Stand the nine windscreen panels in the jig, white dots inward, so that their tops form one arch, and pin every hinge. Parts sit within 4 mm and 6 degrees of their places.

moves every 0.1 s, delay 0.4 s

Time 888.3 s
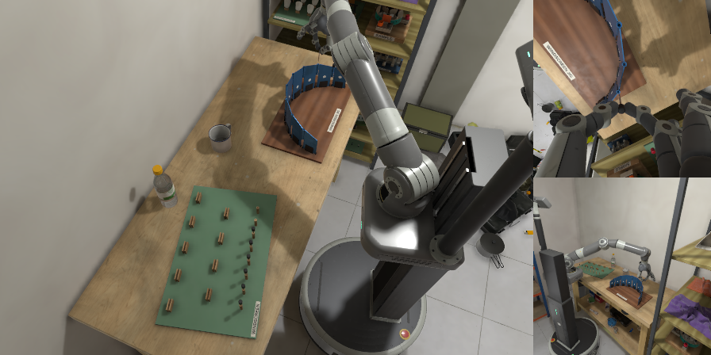C557 R553778588495600507443491581006t500483675i530598676m500512678r470595677e560700485

R500504500
R501508500
R501511500
R500513500
R500517499
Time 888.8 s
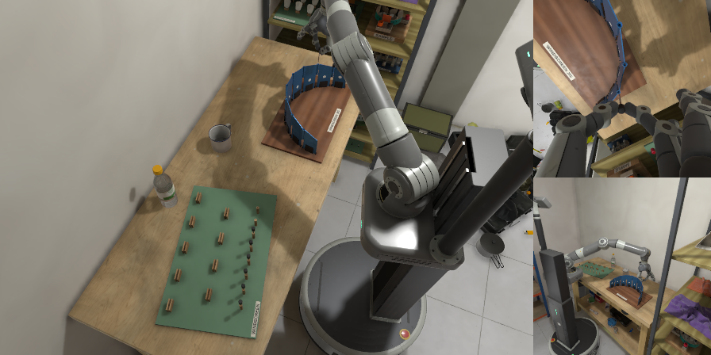C557 R553778588495600507443491581006t500483675i530598676m500512678r470595677e560700484

R500521499
R499522500
R500522500
R500519500e495509502
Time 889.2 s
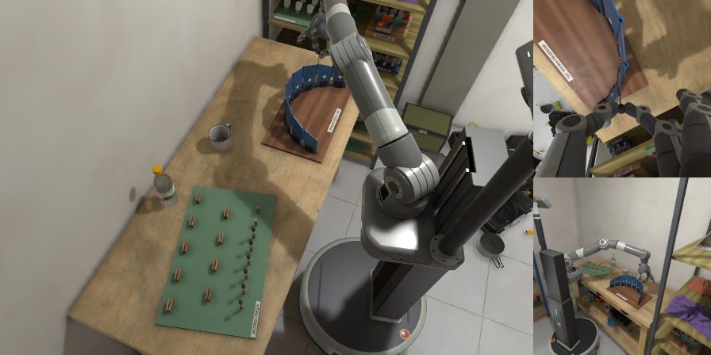C557 R553784588495600507443491581006t500483675i530598676m500512678r470595677e559702485

R500513500500501500500
R500506500
R500502500500500500500
hold
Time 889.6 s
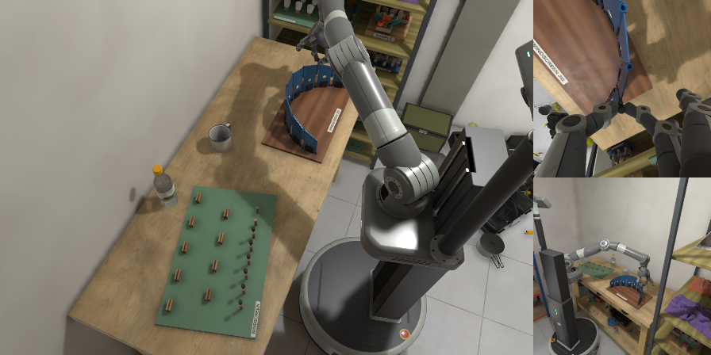C557 R553794588495600507443491581006t500483675i530598676m500512678r470595677e557706486

hold
R500499500t500508497m500487495
Rt500500501m500499500
Rt500498500m500501500
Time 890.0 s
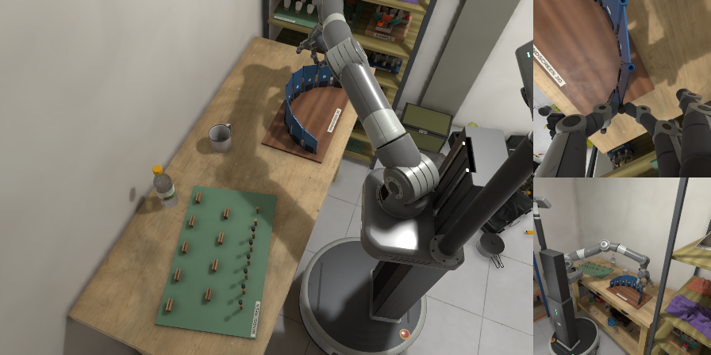C557 R553796588495600507443491582006t500483675i530598676m500512678r470595677e557707486

R500499499t500497500m500502500
Rt500496499m500503499
R500499500t500493499i500508496m500509499r500509496
R500498500t500493500i500516491r500517491
R500496500t500497500i500520487r500521487
